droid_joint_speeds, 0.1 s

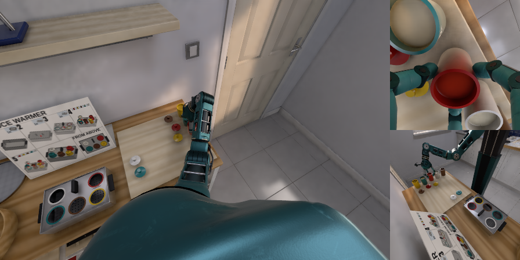R joints 34 37 76 35 -91 126, 548 -240 945, 0 0 -100, -88 -47 0, 49, tips 0 -33 152, 29 17 152, -28 16 152. Torso joints 722. Base. Camera 95 -33 1606, 52 -26 -82, -45 -89 0

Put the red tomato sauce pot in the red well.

[0.00, 0.15, 0.23, 0.02, -0.31, 0.22, 0.77, 0.000, 0.000, 0.000, 0.000, 0.000, 0.000, 0.000, 0.000, 0.000, -0.001, 0.000, 0.000, 0.00]
